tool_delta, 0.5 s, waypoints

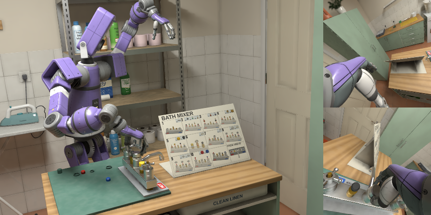R -149 561 1453, 1 100 -1, 98 -1 18, 31, tips 15 23 124, 24 69 125, 6 70 125, -10 43 55. L -2 88 2012, 0 100 0, -84 0 54, 96, tips 15 12 123, 21 -106 124, 4 -106 125, -13 -107 122. Base. Camera 704, -2 24 97, 100 7 0

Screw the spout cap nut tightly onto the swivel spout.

R500500500501500564485t502511498i499495499m501494499r500500500 L500500500 B500500500
